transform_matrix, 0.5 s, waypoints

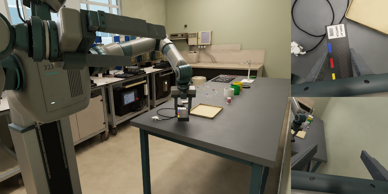R 554 -94 452, 42 90 -13, 84 -33 42, 128. L 400 533 65, -13 28 -95, 90 43 0, 60. Camera 790 -443 465, -53 80 -28, 84 54 -5
right matrix: -0.338 0.842 0.421 0.554 0.287 -0.334 0.898 -0.094 0.896 0.425 -0.129 0.452; gripper: 0.128
left matrix: -0.405 0.905 -0.132 0.400 0.861 0.426 0.278 0.533 0.308 -0.001 -0.951 0.065; gripper: 0.060

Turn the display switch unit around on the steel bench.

right matrix: -0.339 0.841 0.421 0.554 0.286 -0.334 0.898 -0.094 0.896 0.425 -0.127 0.452
left matrix: -0.717 0.656 -0.234 0.399 0.625 0.755 0.200 0.521 0.308 -0.003 -0.951 0.067; gripper: 0.050
